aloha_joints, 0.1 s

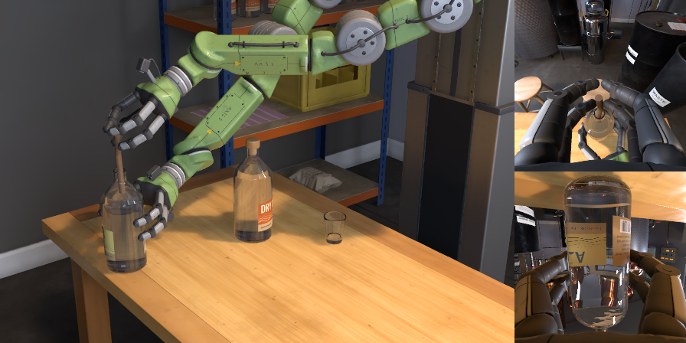R joints 7 37 -6 18 138 -41 139, 733 -162 94, 90 35 -26, -36 93 0, 75, tips 18 -47 146, 18 44 146, -18 43 146, -18 -47 146. L joints -40 38 16 35 115 57 -44, 734 -164 283, 87 2 -49, 2 -100 0, 1, tips 18 8 146, 18 -9 146, -18 -13 147, -18 13 147. Torso joints 811. Camera 1359 1101 782, -56 -73 -38, -79 61 0
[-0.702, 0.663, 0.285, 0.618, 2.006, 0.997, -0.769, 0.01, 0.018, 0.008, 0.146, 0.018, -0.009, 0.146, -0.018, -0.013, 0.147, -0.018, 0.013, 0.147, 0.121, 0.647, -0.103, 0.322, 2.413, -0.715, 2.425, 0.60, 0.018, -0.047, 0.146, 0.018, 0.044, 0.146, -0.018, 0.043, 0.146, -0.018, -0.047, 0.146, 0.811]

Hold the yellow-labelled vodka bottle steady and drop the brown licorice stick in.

[-0.701, 0.682, 0.251, 0.598, 1.990, 0.970, -0.726, 0.37, 0.018, 0.032, 0.147, 0.018, -0.032, 0.147, -0.018, -0.033, 0.147, -0.018, 0.033, 0.147, 0.123, 0.640, -0.100, 0.324, 2.414, -0.718, 2.426, 0.48, 0.018, -0.027, 0.144, 0.018, 0.014, 0.141, -0.018, 0.013, 0.141, -0.018, -0.017, 0.142, 0.811]
